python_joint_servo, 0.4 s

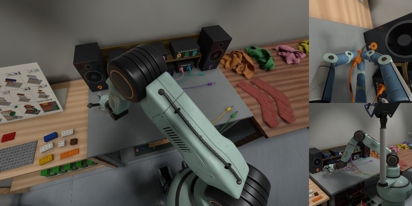R joints -35 48 105 9 -41 51, 546 391 65, 74 43 -51, 65 -63 42, 10, tips 0 -15 145, 7 4 146, -12 9 146. Torso joints 260. Base. Head -15 58. Camera 40 192 714, 51 -14 -85, -26 -97 0
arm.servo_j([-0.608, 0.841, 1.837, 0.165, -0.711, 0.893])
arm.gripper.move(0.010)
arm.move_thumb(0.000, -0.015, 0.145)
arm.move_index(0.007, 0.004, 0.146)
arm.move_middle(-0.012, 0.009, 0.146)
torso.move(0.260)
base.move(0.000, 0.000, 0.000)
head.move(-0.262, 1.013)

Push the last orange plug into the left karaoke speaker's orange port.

arm.servo_j([-0.733, 0.933, 1.662, 0.755, -0.764, 0.623])
arm.gripper.move(0.000)
arm.move_thumb(0.000, -0.008, 0.143)
arm.move_index(0.002, 0.001, 0.143)
arm.move_middle(-0.004, 0.002, 0.141)
head.move(-0.260, 1.011)
